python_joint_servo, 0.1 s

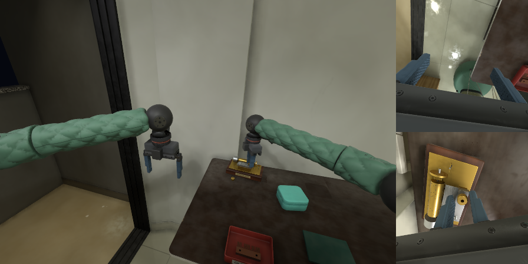R joints 84 17 -83 67 82 -92 119, 958 -10 832, 0 0 -100, -93 -35 0, 27. L joints 89 63 -81 122 93 -97 59, 644 302 935, 0 0 -100, 0 -100 0, 110. Torso joints 535. Camera 153 29 1330, 88 26 -40, 28 -96 0
right.servo_j([1.466, 0.304, -1.453, 1.177, 1.438, -1.600, 2.072])
right.gripper.move(0.027)
left.servo_j([1.550, 1.097, -1.410, 2.133, 1.630, -1.694, 1.038])
left.gripper.move(0.110)
torso.move(0.535)

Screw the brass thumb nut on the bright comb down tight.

right.servo_j([1.477, 0.305, -1.473, 1.178, 1.455, -1.591, 1.577])
left.servo_j([1.551, 1.097, -1.409, 2.133, 1.631, -1.695, 1.038])
